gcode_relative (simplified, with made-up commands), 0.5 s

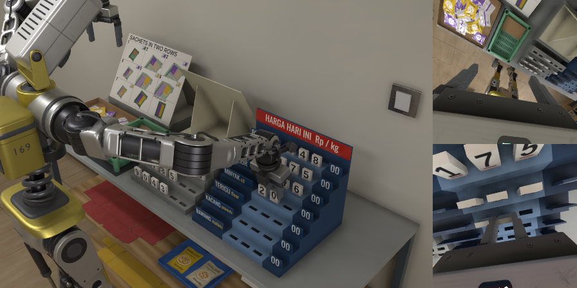R 482 -484 145, 26 0 -96, 1 -100 0, 29. L 402 221 469, 0 0 -100, 30 -95 0, 110. Base. Camera -445 -1208 1043, 59 61 -53, 71 -70 -2

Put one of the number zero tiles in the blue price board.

T1 G91 G1 X0.1 Y-0.3 Z-5.8 A0.0 B0.0 C0.0 S18.9
